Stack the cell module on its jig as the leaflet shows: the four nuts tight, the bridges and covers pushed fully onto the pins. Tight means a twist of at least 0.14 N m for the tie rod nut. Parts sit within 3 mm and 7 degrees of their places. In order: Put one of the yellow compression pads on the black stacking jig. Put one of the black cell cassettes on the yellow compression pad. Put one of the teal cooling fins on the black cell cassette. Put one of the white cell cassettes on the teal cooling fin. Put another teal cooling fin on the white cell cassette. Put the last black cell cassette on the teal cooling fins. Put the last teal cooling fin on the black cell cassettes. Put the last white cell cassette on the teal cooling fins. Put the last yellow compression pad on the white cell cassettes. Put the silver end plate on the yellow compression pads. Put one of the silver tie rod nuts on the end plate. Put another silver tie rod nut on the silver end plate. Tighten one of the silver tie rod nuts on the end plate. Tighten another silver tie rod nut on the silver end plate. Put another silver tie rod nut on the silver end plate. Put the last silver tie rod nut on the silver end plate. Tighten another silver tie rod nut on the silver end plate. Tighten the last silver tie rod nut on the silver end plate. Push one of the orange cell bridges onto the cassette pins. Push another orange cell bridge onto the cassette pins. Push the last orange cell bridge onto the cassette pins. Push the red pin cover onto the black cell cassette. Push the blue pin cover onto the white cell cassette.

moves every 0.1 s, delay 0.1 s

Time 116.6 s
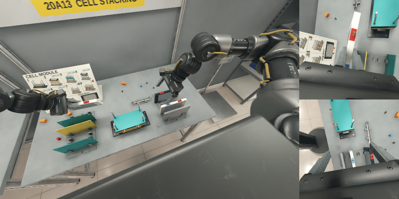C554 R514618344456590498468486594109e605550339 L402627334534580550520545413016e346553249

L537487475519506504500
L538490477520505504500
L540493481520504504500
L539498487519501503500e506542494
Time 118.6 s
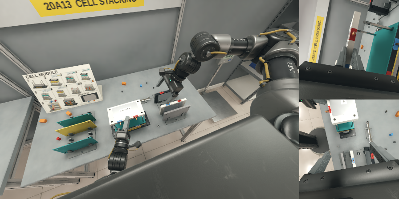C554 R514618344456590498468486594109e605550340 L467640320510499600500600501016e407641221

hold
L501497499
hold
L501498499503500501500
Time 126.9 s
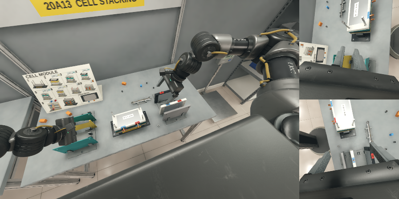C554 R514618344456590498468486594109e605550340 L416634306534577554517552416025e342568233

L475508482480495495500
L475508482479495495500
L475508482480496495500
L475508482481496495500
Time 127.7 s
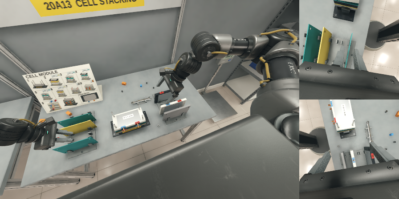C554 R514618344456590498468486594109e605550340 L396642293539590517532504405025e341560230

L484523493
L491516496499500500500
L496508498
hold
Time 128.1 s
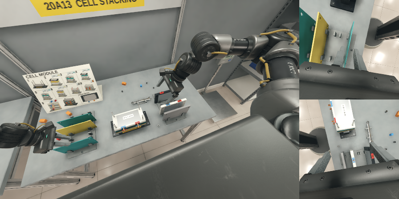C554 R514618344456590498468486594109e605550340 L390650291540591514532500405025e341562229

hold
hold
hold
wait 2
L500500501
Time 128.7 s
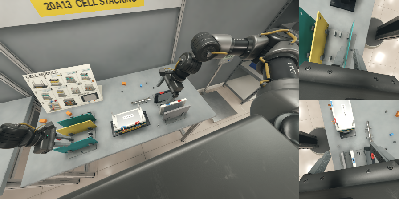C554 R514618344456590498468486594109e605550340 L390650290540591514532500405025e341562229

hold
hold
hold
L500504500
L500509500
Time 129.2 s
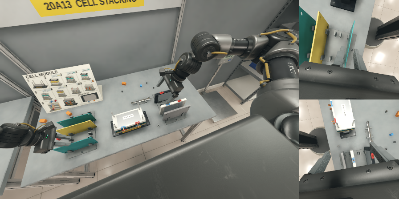C554 R514618344456590498468486594109e605550340 L390650291540591514532500405025e341562229

L501516500
L500522499500500499488
L500524499
L500521499
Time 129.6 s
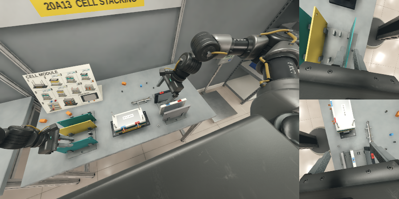C554 R514618344456590498468486594109e605550340 L390657291541590514532500405025e341565230

L501514500
L500508500
hold
L500501500
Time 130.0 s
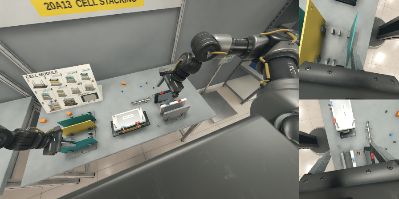C554 R514618344456590498468486594109e605550340 L390662291541590514532500405013e342569231

hold
L500500500500500500487
hold
hold
hold
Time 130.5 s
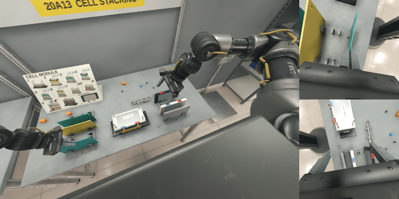C554 R514618344456590498468486594109e605550340 L390663291541590514532500405003e342569231

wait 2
L500495500
L500489500
L500477500
L502468500
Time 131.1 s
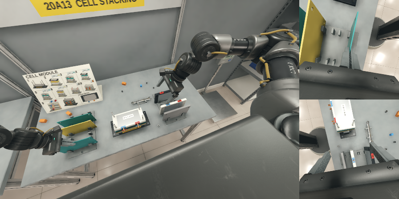C554 R514618344456590498468486594109e605550339 L390661291541590514532500405002e342568231

L506459502501500501500
L512456504502500501500e497480499
L518454508504500501500e498480503
L523455511506501501500e499482505
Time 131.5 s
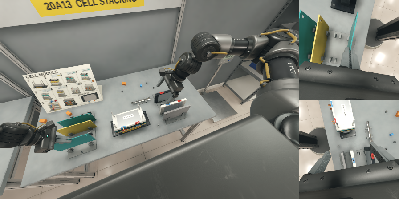C554 R514618344456590498468486594109e605550340 L392647291540591515532501405002e341561229

L525463516509502502500
L523473519513503503500
L521482522517504504500
L519487523519505504500
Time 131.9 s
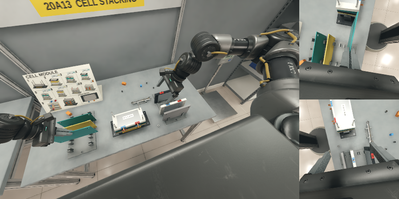C554 R514618344456590498468486594109e605550340 L401632297537589525530513406002e340556231

L519489524520505504500
L519489524520505504500
L520489524520505505500
L520489523519505505500
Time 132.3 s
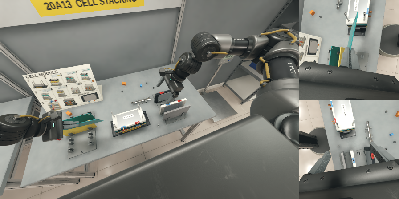C554 R514618344456590498468486594109e605550340 L409627306535582545522539411002e341559233

L520489523520505504500
L520489523520505504500
L522491521520504504500e505521505
L525494518520503505500e507528506
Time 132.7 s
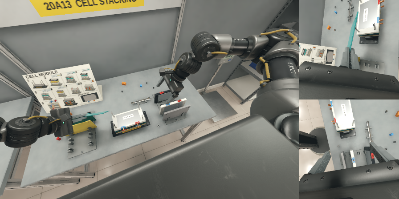C554 R514618344456590498468486594109e605550339 L417623315534570563514563423002e342565235

L532501512520500505500e512546503
L538506507520498504500e521568497
L540509502519497503500e532585488
L536510500517496503500
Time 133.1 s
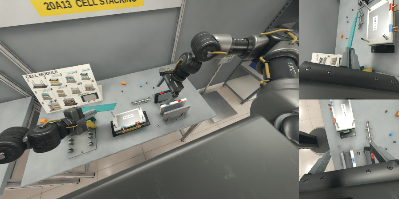C554 R514618344456590498468486594109e605550339 L429623321531553579508581443002e347581237

L534511499516495503500
L536513499517495503500
L537513500518494504500
L540514500519493505500
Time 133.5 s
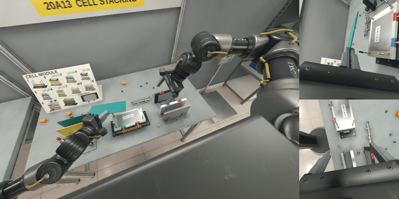C554 R515618344456590498468486594109e605550340 L444627321526535590507592462002e368617228

L540516499519493505500
L541521499519493505500e566532481
L537523499518494505500
L528524499513495504500
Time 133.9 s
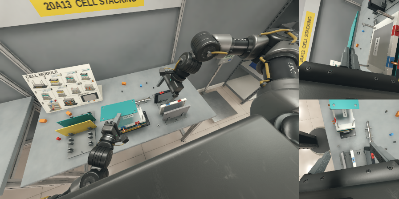C554 R514618344456590498468486594109e605550340 L458633321516513598504599486002e398638218

L518521499508497502500
L508513499504499501500
L503507500
hold
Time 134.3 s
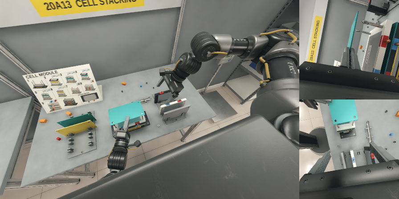C554 R514618344456590498468486594109e605550339 L467641321511500599501600500002e410642215

hold
hold
hold
L500500499
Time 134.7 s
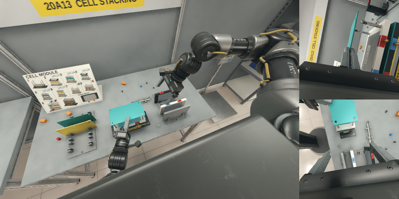C554 R514618344456590498468486594109e605550339 L467642321511500599500600500002e410642215

L499501499
L498503499
L498504500
L499505500
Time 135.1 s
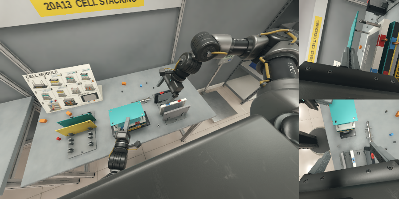C554 R514618344456590498468486594109e605550340 L467643321511500599500600500002e410642215

L500505500
L500505499
L500505499
L500505500
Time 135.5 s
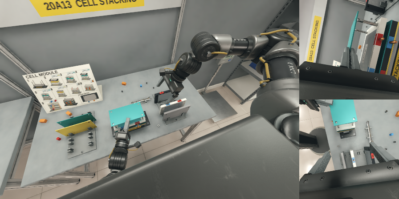C554 R514618344456590498468486594109e605550339 L467645321511500599500600500002e410642215

L500504500
L500502500
hold
hold
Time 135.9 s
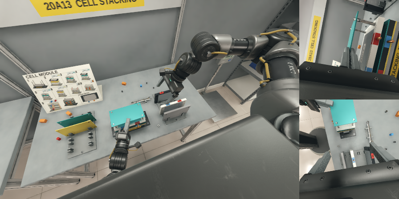C554 R514618344456590498468486594109e605550339 L467647321511500599500600500002e410642215

R500500501500500500460 L500500500
R501503505500500500460 L500504500
R503507512499500500460 L500508500
R507514524497500499500 L500516499499500500500
R510520535496500499460 L500522500498500500500
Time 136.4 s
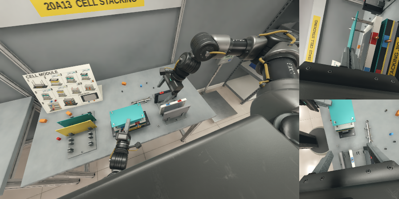C554 R515620347456590497468487594087e605551340 L467649321511500599500600500002e410642215

R512526543496500499460 L500524500497500499500
R512528546496500498468 L500520500496499499500
R512528547496500498500 L500513499497500499500
R512527546496500498500e478505511 L499507500498500499514
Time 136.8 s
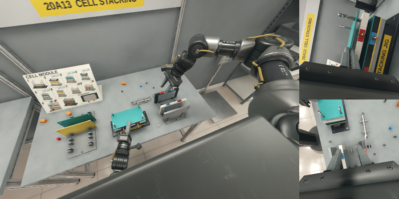C554 R520630364458590491467494594037e603555341 L467657321510505599501600495002e412642214

R514528542497500498500 L499502500499500499507
R515529538497500499500
R517532528 L501499498
R517532519 L503502495
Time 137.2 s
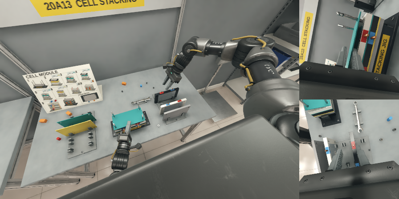C554 R526641380460590486467500594037e594558345 L467658321511505599503600494016e412642214

R514526509500501499500 L507502490
R509517504 L511502485
R505507500 L513502480e505501491
L511499480
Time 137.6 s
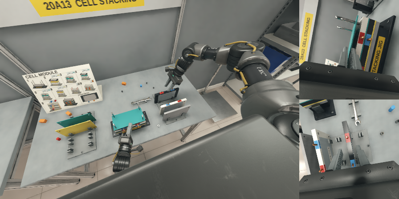C554 R530650383460591486468501595037e591562345 L469658317510506599502600494009e413643212

L508498484
L505499490
R499500501 L503499496
L501500498
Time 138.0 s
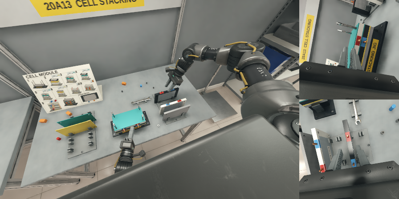C554 R531650383460591486468500595037e591563345 L472658312511506599502600494009e415643209

hold
hold
hold
R500503500 L495496498499501500500
R500508500 L489491495498501500500
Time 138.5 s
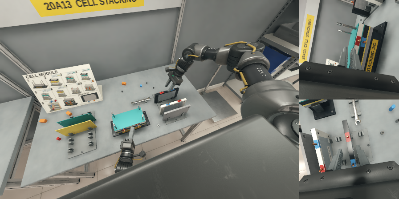C554 R531650383460591486468500595037e591563346 L472658312511506599502600494009e415643208

R500516500 L478483490496502499500
R500521500501500500488 L470477486493503498500
R500523500 L463474487490504497500
R500520500 L462474491488505496500
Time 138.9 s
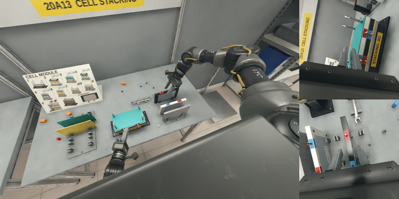C554 R531657383460591487468500595031e590566346 L463651307514513598504599486009e405640205

R499514500 L463478499486505496500
R500508501500500500475 L465482505484505496500e443471520
L465484508482505496500
R501502500 L465484508481505496500
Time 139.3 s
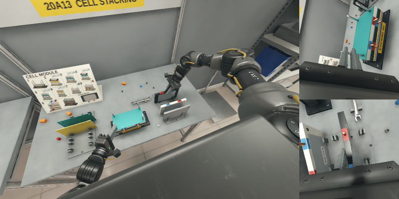C554 R531662384460591487467500595016e588569346 L449642308522531592507594467009e384631207

L467485508482505496500
L470486508483505497500
L476491505487503498500
L486496503
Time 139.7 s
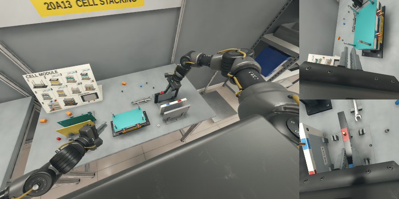C554 R531662384460591487467500595016e588569346 L436636311529550582508584446009e359608222

hold
R501502500
hold
hold
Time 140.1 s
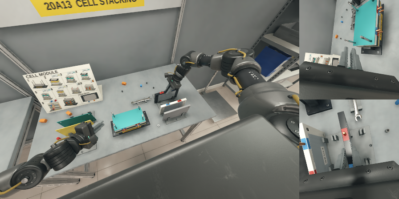C554 R531662384460591487468500595016e588569346 L434636311530553579509581442009e353599226

hold
hold
hold
R501497500 L491495504494502498500e488476510
R501492500 L479489506487503497540e478451520
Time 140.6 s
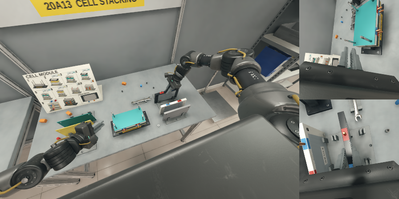C554 R531662384460591487468500595016e588569346 L434636311530553579509581442009e353599226

R500481501 L471485505482501496540e477437527
R498468500 L474486500480499496540e483441529
R494455498501500501500 L479486497480497496540e490449529
R489450495502500501500 L483486495480495496540
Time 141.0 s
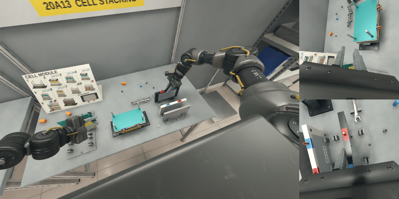C554 R531656383461591486467500595016e590566345 L426631312534566567511568428031e346579233

R483449493503500502500 L485485495480494496540
R476452490505499503500e510478499 L486486496480494496540
R475461485508498505500e516482494 L486486497481494496535
R476470479512497506500e521490491 L487485496481494496500
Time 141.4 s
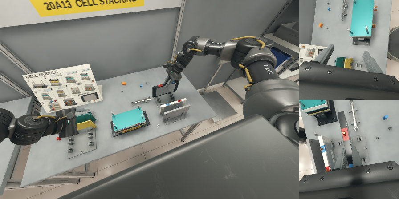C554 R525638381459591490468495594016e594557345 L420626311534579551520547414089e344564243

R481480474515496508500 L487485495481494496500
R482485471517494509500 L489486495482495496500
R484488470517494509500 L492488496487496497500
R482488470517494509500 L495491498491497498500
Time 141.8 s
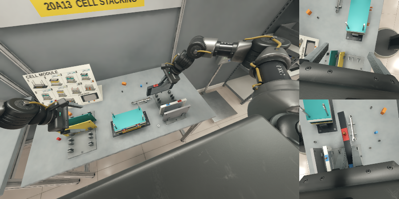C554 R516630372451587506464474590016e603556340 L415621310536588532529522407110e345555247

R482489469518495510500 L497496498495498499500
R482488469518494510500
R482488469518494510500
R482487469518494509500
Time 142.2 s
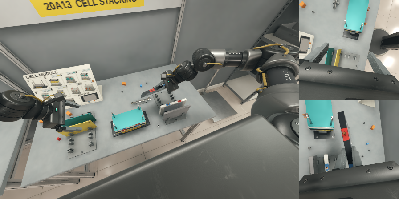C554 R509626361441577523463449577016e611560335 L414618309536589526532514406110e346553248

R481490469518496509500
R478493470518497509500 L500500500
R474498471517499510500e496543491
R471503473517501510500e489559487
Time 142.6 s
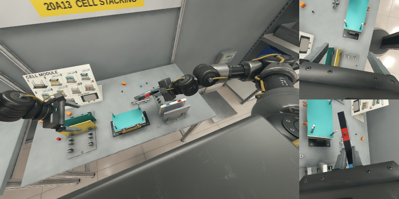C554 R501622349431562537466427559016e613569332 L414618310536590526532514406110e345553249

R471506475515503509500e484575478
R474508477514503507500e479587464
R475508478513503507500
R474508478514504508500
